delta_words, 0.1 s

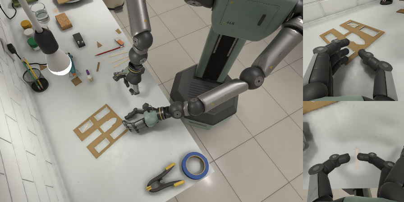R -96 915 538, -23 97 -11, -54 -3 84, 14, tips 0 -16 129, 23 102 129, 0 15 131, -23 103 129. L -95 928 375, -94 32 -9, -3 21 98, 20, tips 0 20 145, 23 -18 147, 0 -18 147, -23 -18 147. Camera 962, 1 89 46, 100 -1 0

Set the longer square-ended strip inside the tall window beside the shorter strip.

R right 19 down 10 away 18 tipaway 1 cw 4 tipright 2 open 1t500500500i500500500m500500500r500500499 L right 1 down 7 near 1 tipaway 1 tipright 1 open 1t500500500i500500500m500500500r500501501
